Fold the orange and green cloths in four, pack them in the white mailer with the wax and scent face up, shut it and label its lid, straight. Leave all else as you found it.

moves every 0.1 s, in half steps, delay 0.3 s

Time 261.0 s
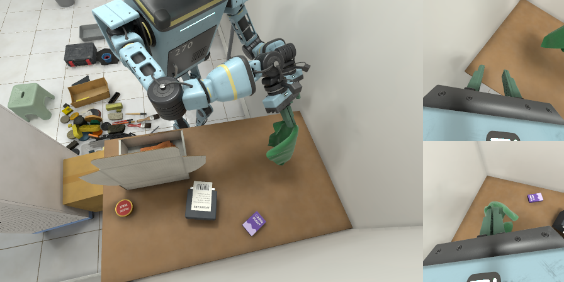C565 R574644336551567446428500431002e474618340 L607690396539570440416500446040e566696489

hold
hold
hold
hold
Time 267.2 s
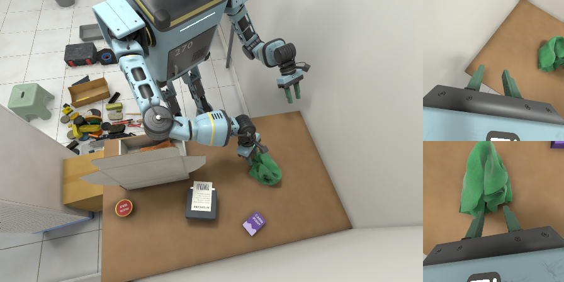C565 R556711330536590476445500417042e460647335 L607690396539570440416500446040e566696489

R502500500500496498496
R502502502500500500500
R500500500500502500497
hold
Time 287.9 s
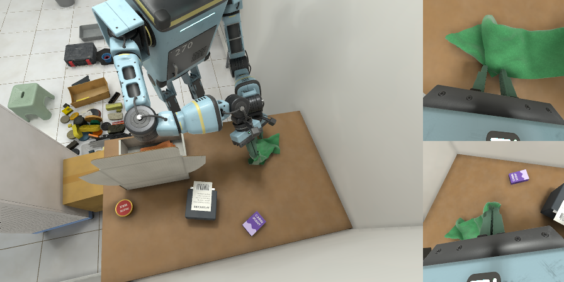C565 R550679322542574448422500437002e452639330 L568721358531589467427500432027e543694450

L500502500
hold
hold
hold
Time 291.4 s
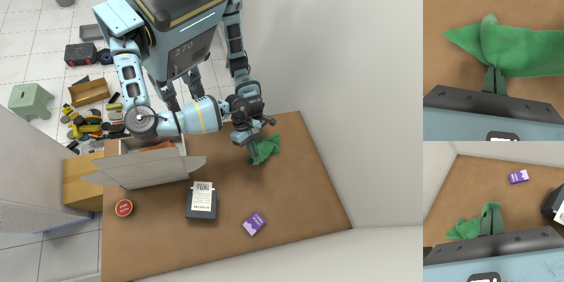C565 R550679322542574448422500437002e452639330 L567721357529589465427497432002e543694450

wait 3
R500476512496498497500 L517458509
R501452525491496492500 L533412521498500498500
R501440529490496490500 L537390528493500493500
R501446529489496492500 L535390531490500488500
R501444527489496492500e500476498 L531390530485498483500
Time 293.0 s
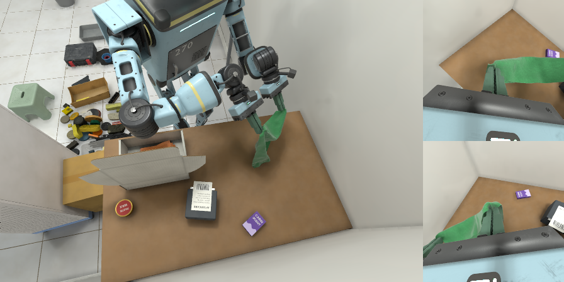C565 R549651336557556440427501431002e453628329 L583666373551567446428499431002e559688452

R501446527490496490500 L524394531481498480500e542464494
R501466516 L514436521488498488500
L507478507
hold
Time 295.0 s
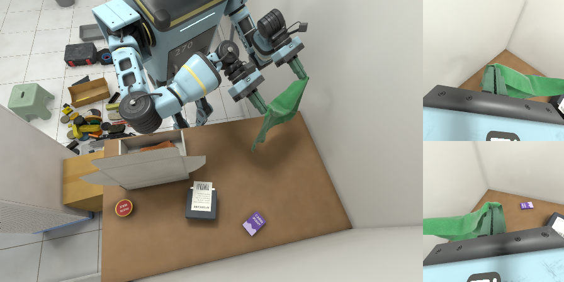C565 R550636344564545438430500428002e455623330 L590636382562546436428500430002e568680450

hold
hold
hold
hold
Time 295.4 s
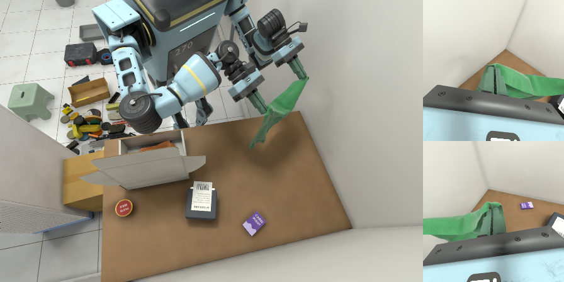C565 R550636344564545438430500428002e455623330 L590636382562546436428500430002e568680450

hold
hold
hold
hold
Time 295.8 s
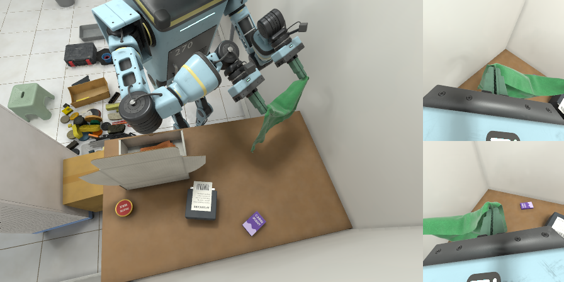C565 R550636344564545438430500428002e455623330 L590636382562546436428500430002e568680450

hold
hold
hold
hold
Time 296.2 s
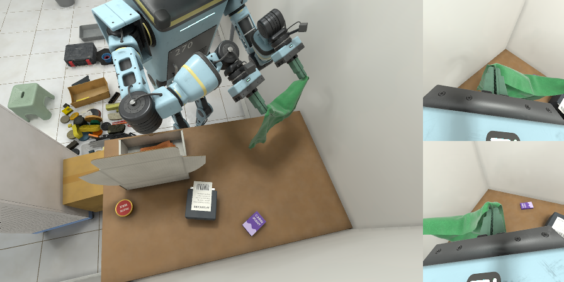C565 R550636344564545438430500428002e455623330 L590636382562546436428500430002e568680450

hold
hold
hold
hold
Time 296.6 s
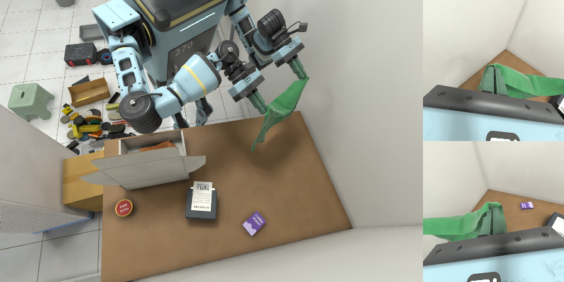C565 R550636344564545438430500428002e455623330 L590636382562546436428500430002e568680450

hold
hold
hold
hold
hold
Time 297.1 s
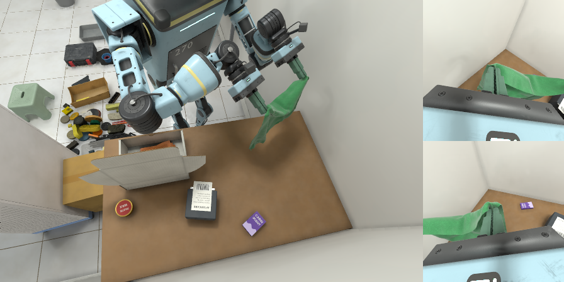C565 R550636344564545438430500428002e455623330 L590636382562546436428500430002e568680450

hold
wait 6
R498524491505500505500 L508522502505500505500
R500546482512500512500 L518546500512500511500
R507558473513500515500e493516497 L526558491514500513500
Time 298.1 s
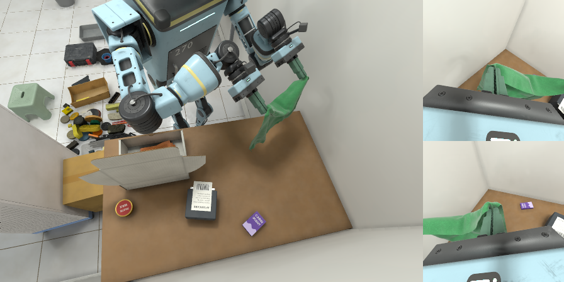C565 R550636344564545438430500428002e455623330 L590636382562546436428500430002e568680450

R517556467512500512500e498514500 L532558482512500512500
R530562459510500510500e506522503 L541562469512500511500
R544564452510500510500e517526507 L548564454510500510500
R554570443508500510500e527526509 L553570445508500510500
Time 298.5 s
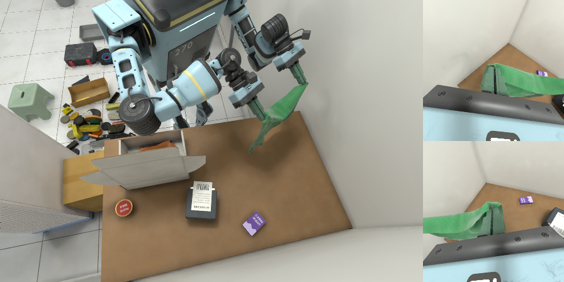C565 R551646339560555442430500428002e454627330 L594646381558555440428500430002e568682453

R556574442507500507500e532528512 L556574442507500507500
R556574442507500507500e535528517 L556574442507500505500
R556568444507500505500e541526522 L554568441507500505500
R555570446507500507500e546526525 L552572443507500507500
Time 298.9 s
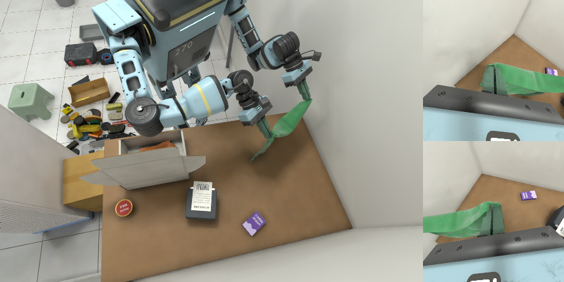C565 R562662327555564446430500428002e459632332 L606663369553565445428500430002e568683453

R553574445507500507500e551526530 L552574443507500507500
R551568447507498507500e556522535 L551570447507500507500
R548562452507498507500 L546560450507500505500
R538566463508500510500 L536566460509500508500
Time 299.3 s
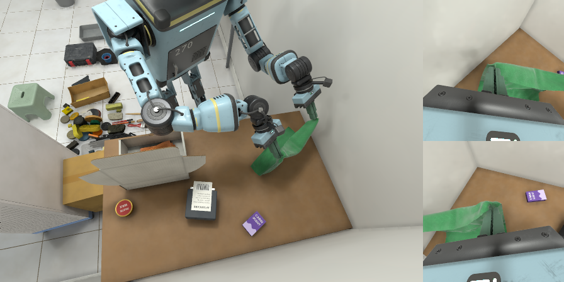C565 R574678314551570450430500428002e469638337 L618679357549571449428500430002e568678448

R527570475512500512500 L526570472512500512500
R505566497515500515500 L503566494515500515500
R481560523517502518500 L480558519517500518500
R459552543519502520500 L457552543519500520500
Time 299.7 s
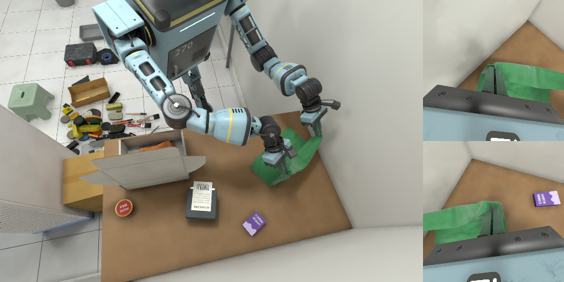C565 R583692306546577456431500428002e483642348 L626693348544578455429500430002e569670440

R443548562522500523500e468514477 L440546560522500521500
R434544567522500523500e461514470 L434542567522500521500
R434540567520500520500e462514474 L434538567520500520500
R454528548515500515500e476512485 L454526550515500515500
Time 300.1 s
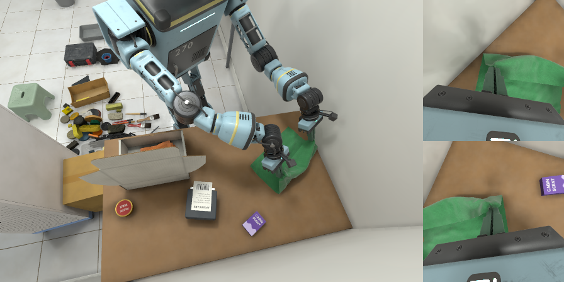C565 R577703312535587465430500428002e482646348 L620704354534587465428500430002e567673442

R479512522 L479510522
L497504506504500503500
hold
L500498498
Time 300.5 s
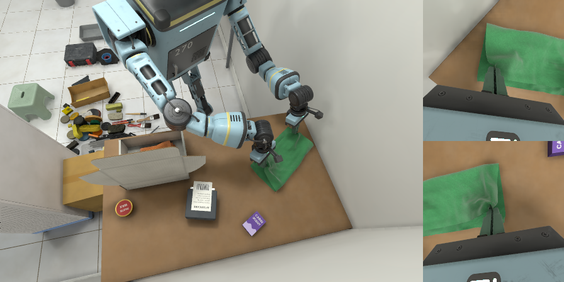C565 R565711324524594477431500428002e476649345 L609711366523594476428500430002e565680446

hold
hold
hold
hold
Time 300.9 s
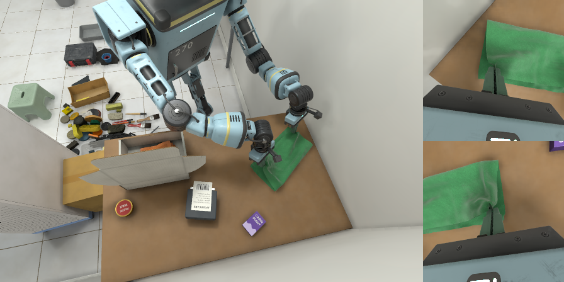C565 R565710324524594477431500428002e476649345 L609711366522595477428500430002e565679446

R500502502 L500502502
R488518508 L498518512498500498500
R477538516498502498500 L497538526496498497500
R470550521496502497500 L496550532496498497500
R471548521496502497500 L496546530496498497500
R481532513498502498500 L498532520498498498500
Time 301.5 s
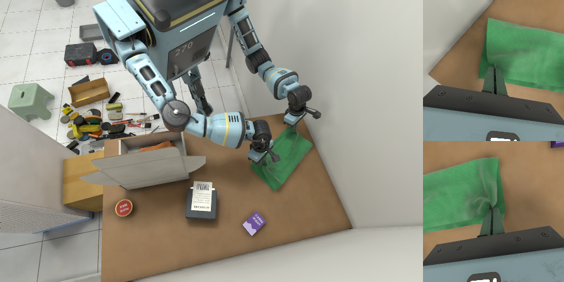C565 R563714325524594476430500428002e474651344 L608715369523594476429500430002e564683449

R493512505 L498514508
R500502500 L500502500
R500504500500500500510 L500504500500500500509
R496502497 L504502503
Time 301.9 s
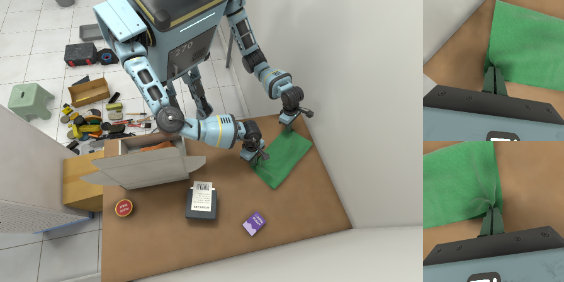C565 R559721328526593474429500429002e469655342 L608721373525593475429500429002e562688455

R491500492500500500519 L507500507500500500513
R490500490 L508500510
R491500492500500500511 L510500510500500500511
R491500492 L510502510
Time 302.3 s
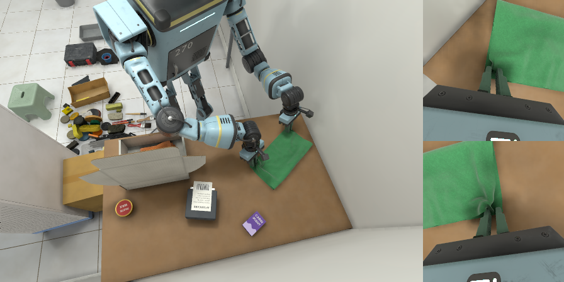C565 R558721328526593474429500429023e469655342 L609722373525593475429500429023e562688455

R492500490 L509502508
R493502493 L505502505
hold
hold
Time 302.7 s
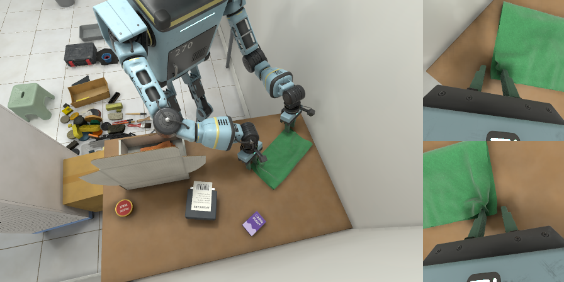C565 R556722325526593474429500429034e467655341 L611722376525593475429500429034e563688457

hold
R504460503 L502464502
R511424506500500500540 L501428504498502498506
R534420513498500498540 L499414514491504492500
R557450523496500497537 L492434531488508489500
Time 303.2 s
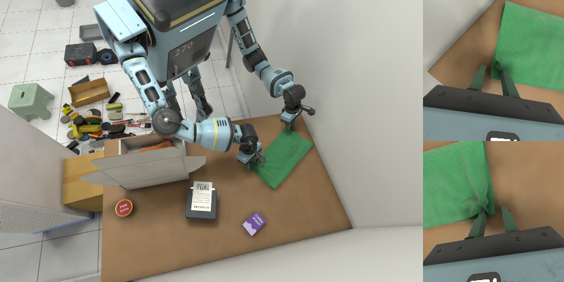C565 R556721325525593474429500429034e466655340 L611721376525593475429500429034e564688457

R579466532493502495500e568480538 L492446541483512484500
R591472534491502492500e576480549 L493448546477514481500
R591478534491500492500e578484560 L491452547475514481500
R591478534491500492500e578484570 L489452547475516481500
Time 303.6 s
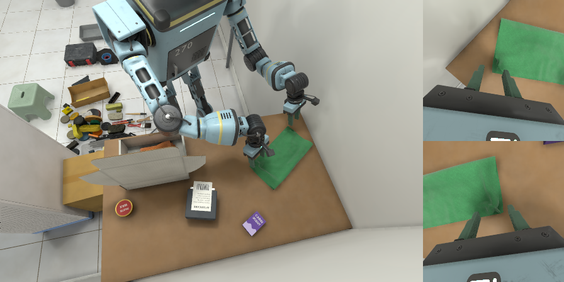C565 R567706330528592472429500430076e475649344 L610703382531588465425500433040e565691464

R587478533491502492500 L489454545479514484500
R581478532493502493500 L492458543481512484500
R555484521495500493500 L495472527486508489500
R523494509 L496490511493504495500
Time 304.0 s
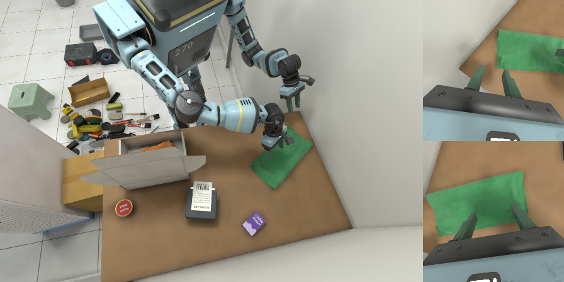C565 R584702336532589467429500430076e493645359 L608694391537577448419500441040e563697480

hold
R500502498500500500500
R500500500
hold
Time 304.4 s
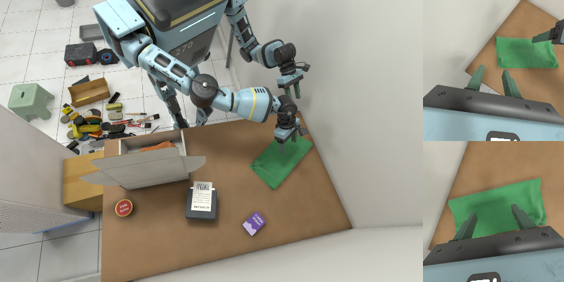C565 R594700340535587464428500430076e499643367 L606689396540569440416500445040e562699486

hold
R502510498497500495488 L500500498
R507534497488500488500
R511554496481500480500
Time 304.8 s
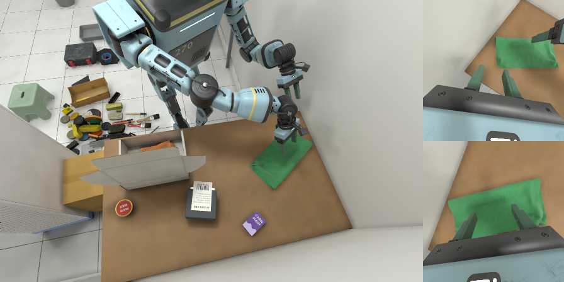C565 R594699340534587464428500430076e499643367 L606689396540570440416500445040e563698486

R513560496478500475500
R511560498481500480500
R504562501490500488500
R502552502
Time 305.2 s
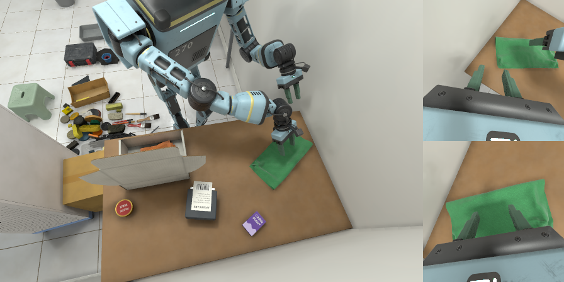C565 R596708339543579456428501431064e496651366 L607690396540570440416500445040e563698486

R500532500
R500516500
R500510500
R500508502
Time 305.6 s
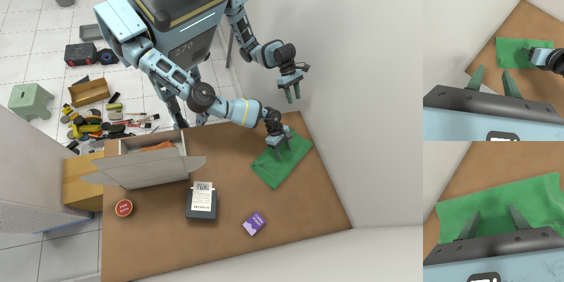C565 R597719339549572451428502431064e496657372 L607689396540570440416500445040e563698486

hold
hold
R500500498
R500504498
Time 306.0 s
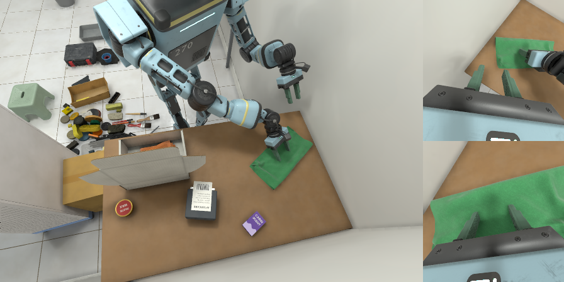C565 R597722340549572451428502431064e497658373 L607689396540570440416500445040e563698486

R500506500
R500510500
hold
R498512500
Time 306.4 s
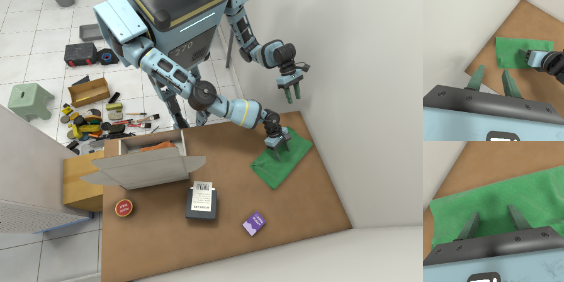C565 R597722339549572451428502431064e497658373 L606689396540570440416500445040e563698486

hold
hold
R494510497500500502490
R493510495502500502490
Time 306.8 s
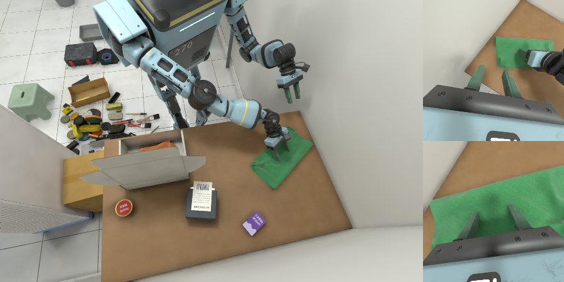C565 R597722339549572451428502431064e497658374 L606689396540570440416500445040e562698486

R490510490502500502490
R488510488502500502490
R488510489500500502490
R486510487500502502490
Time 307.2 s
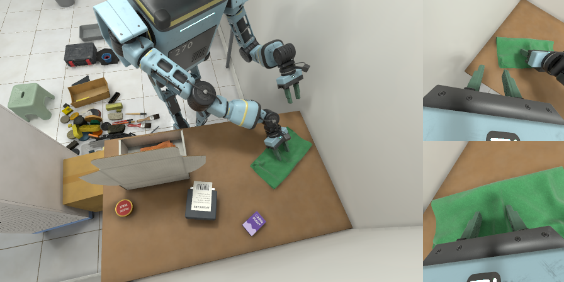C565 R596722339550572451428502430046e496658372 L606690396540570440416500445040e563698486

R488510489502502502490
R488510489502502502490
R490510490502500502490
R488510489502500502490
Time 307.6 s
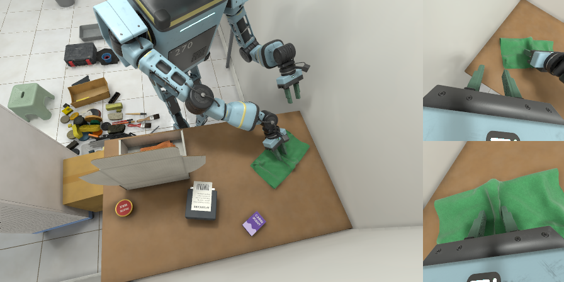C565 R594722337550572451428502431025e494659369 L606689396540570440416500445040e563698486

R488510489502502502492
R488510488500502502493
R490510490500500502495
R489508492502500502495
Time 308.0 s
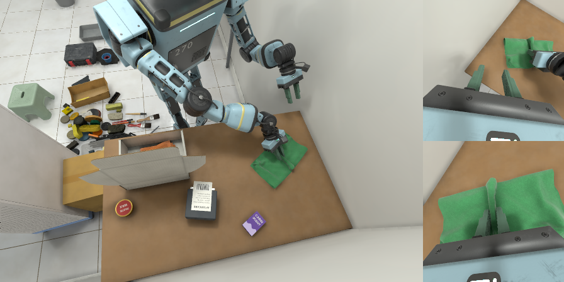C565 R593722336550572451428502431009e492659366 L606689396540570440416500445040e563698486

R493504495
R495498495
hold
R500498498500502500490
